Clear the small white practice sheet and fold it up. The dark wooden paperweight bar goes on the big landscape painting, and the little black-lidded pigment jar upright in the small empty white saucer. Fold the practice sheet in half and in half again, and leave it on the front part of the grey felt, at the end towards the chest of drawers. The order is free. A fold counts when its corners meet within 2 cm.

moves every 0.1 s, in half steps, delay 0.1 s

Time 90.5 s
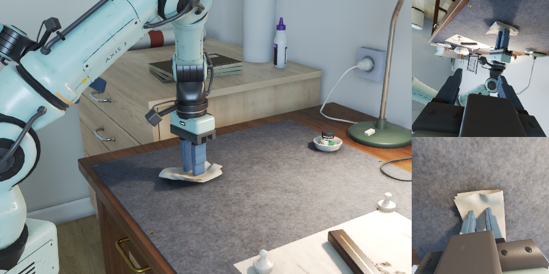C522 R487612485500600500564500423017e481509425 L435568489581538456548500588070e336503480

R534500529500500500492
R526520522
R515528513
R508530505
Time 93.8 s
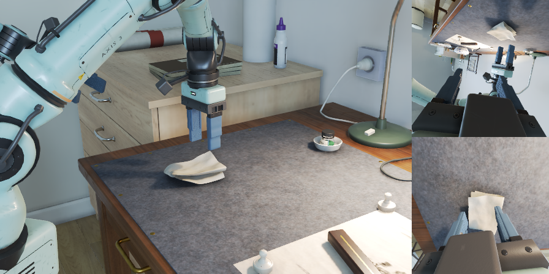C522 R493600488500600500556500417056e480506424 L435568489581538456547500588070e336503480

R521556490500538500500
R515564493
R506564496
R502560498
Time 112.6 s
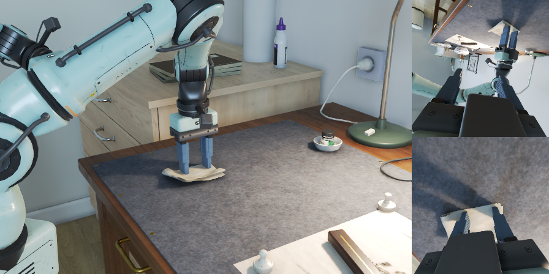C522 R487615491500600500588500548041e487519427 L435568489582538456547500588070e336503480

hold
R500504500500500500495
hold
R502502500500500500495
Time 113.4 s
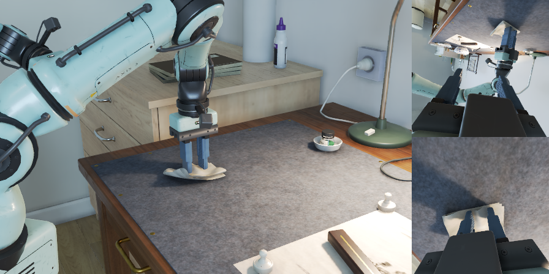C522 R487615491500600500588500548029e487519427 L435568489581538456547500588070e336503480

R502494500
R500492500
R500488500
R500484500500500500509
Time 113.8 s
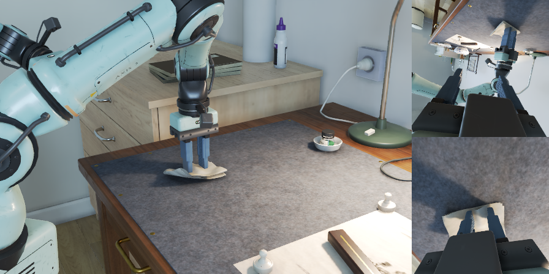C522 R487614491500600500588500548028e487518426 L435568489581538456547500588070e336503480

R500478500
R500470500
R500466500
R500460500e497484490
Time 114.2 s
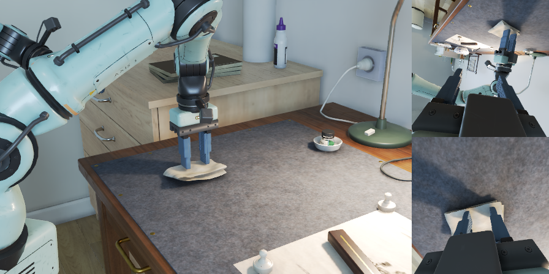C522 R487611491500600500588500548037e486516425 L435568489581538456547500588070e336503480

R500450500e493480487
R500442500e491476485
R500442500
R500450500
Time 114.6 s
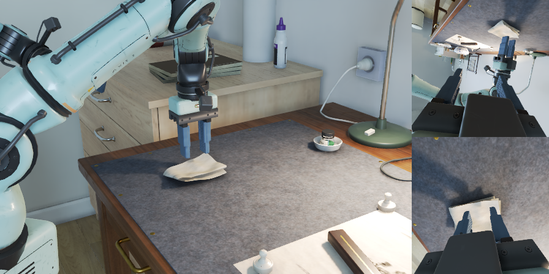C522 R487603491500600500588500548037e485512423 L435568489581538456547500588070e336503480

R498468500
hold
hold
hold
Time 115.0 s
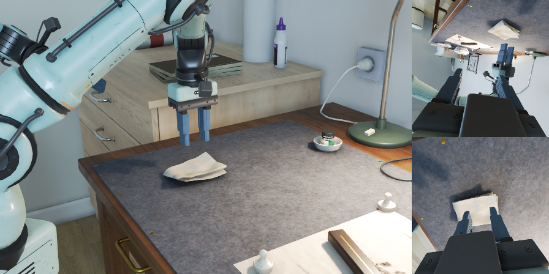C522 R487598491500600500588500548037e484510422 L435568489581538456547500588070e336503480

hold
R502504500498490502505
R504508502498476502500
R508516507496454504500
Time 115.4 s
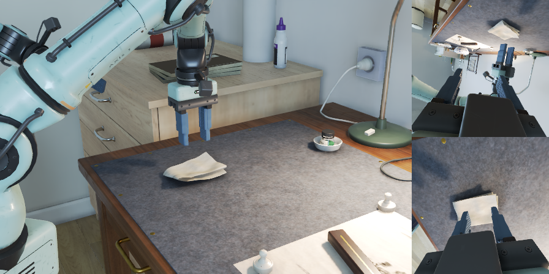C522 R487599491500600500586501552042e484511422 L435568489581538456547500588070e336503480

R511522509496436506500
R511528511494422506500
R513532509494420506500
R510540507494434506500
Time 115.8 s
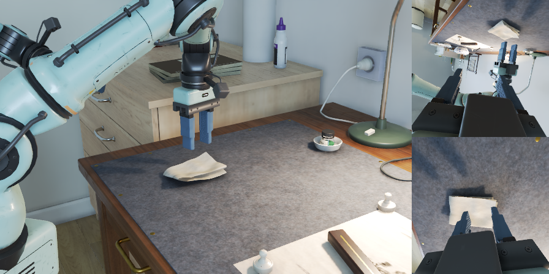C522 R489602493498600496562505578042e487517425 L435568489581538456547500588070e336503480

R508548505496454504500e519548515
R506556502498474502500
R504558502
R502550502
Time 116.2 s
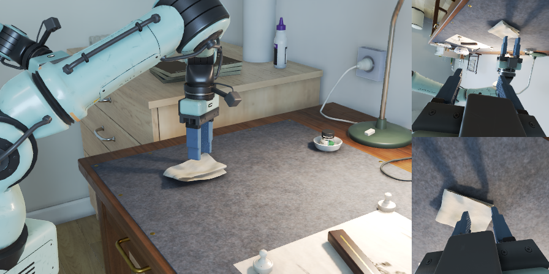C522 R490610493497600494545507589042e490524427 L435568489581538456547500588070e336503480

R500540500
R500526500
R500514500500500500495
hold
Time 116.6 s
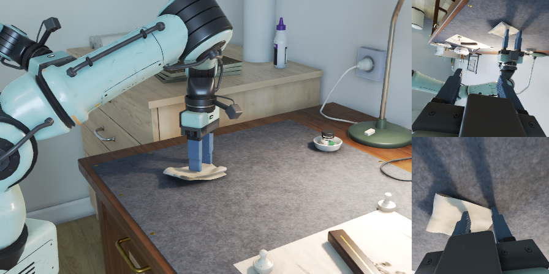C522 R490615493497600494544507589042e490526428 L435568489581538456547500588070e336503480

R500504500500500500494
hold
R498504498500500500495
hold
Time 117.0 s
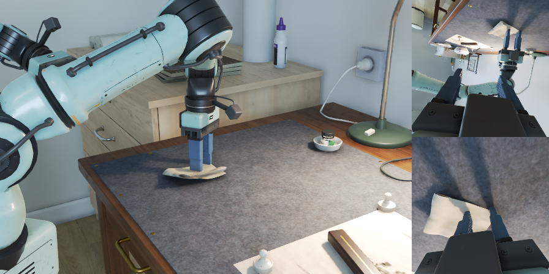C522 R490615494497600494544506590031e490526428 L435568489581538456547500588070e336503480

R498504498498500502495
hold
hold
hold
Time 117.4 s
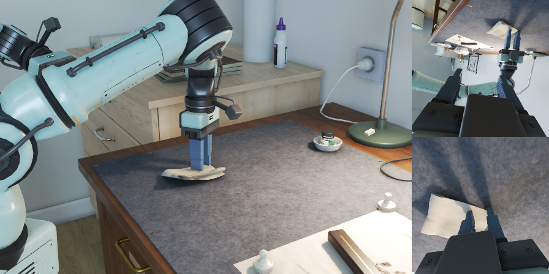C522 R490615494497600494544507590026e490527428 L435568489581538456547500588070e336503480

hold
R500506498506500496500
R500506498512500495500
R500506498512500495500
hold
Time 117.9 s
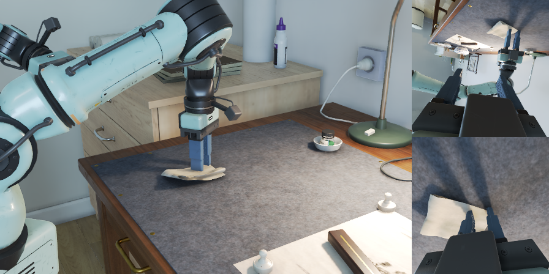C522 R490615494499600499544501590026e490525427 L435568489581538456548500588070e336503480

hold
hold
hold
R500506498500500500495
hold
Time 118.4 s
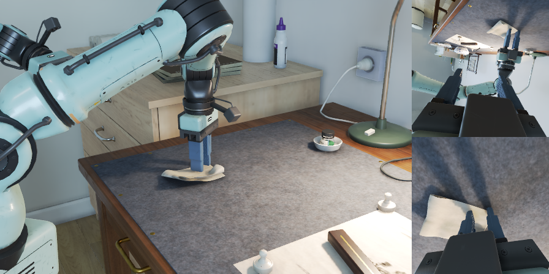C522 R490615494500600500544500590026e490524426 L435568489581538456547500588070e336503480

hold
hold
R500506500500502500495
hold
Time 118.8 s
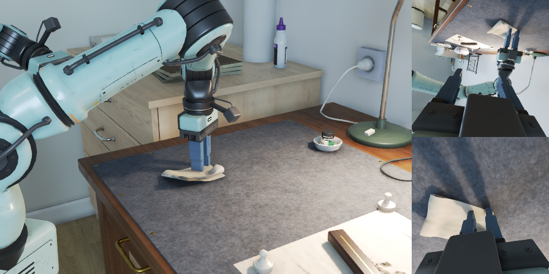C522 R490615494500600500544500590017e490524426 L435568489582538456547500588070e336503480

hold
R500506500500500500500
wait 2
R500504500500500500506
R500502500500500500511
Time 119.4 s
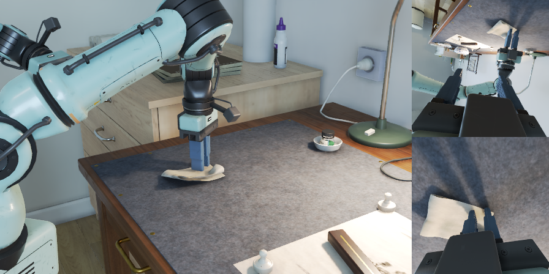C522 R490615494500600500544500590023e490524426 L435568489581538456547500588070e336503480

R500500500
R500496498
R500488498
R500478498500500500517
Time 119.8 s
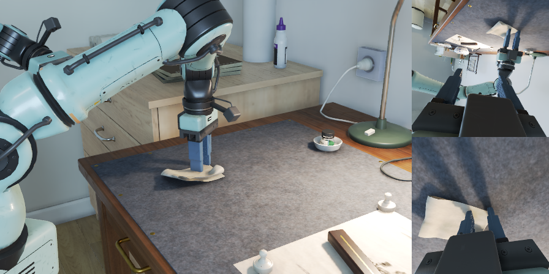C522 R490615493500600500544500590028e490524426 L435568489581538456548500588070e336503480

R500464500
R500452500
R500434500
R500420500
